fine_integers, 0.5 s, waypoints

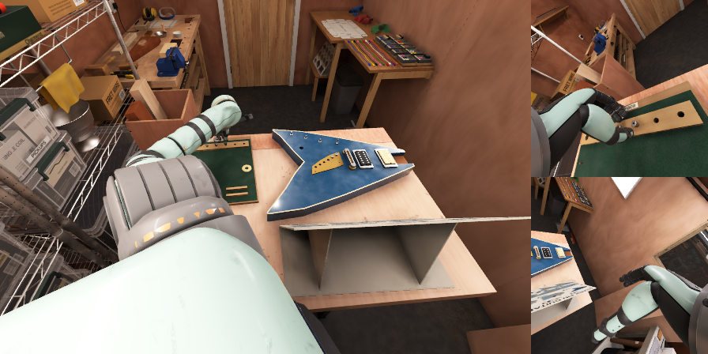R 339 38 574, 0 0 -100, 100 0 0, 81, tips 13 -10 103, 18 89 104, 3 90 105. L 225 737 51, 0 0 -100, 8 -100 0, 19, tips 12 -23 104, 20 -55 105, 5 -55 105. Base. Head 60 49. Camera 30 71 605, 33 57 -75, 87 -50 0
33900,3816,57385,22191,22231,-8,8060,1261,-1037,10329,1784,8899,10428,339,8963,10528,22512,73735,5129,31379,1303,-9,1911,1223,-2338,10446,1952,-5483,10535,506,-5535,10534,0,0,0,10519,8505

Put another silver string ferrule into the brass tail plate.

33947,3814,57374,22197,22237,-6,8060,1258,-1031,10331,1785,8896,10429,337,8960,10529,23113,73814,3179,31393,1291,20,1947,1225,-2313,10449,1957,-5501,10539,504,-5553,10541,3,4,0,10494,8487
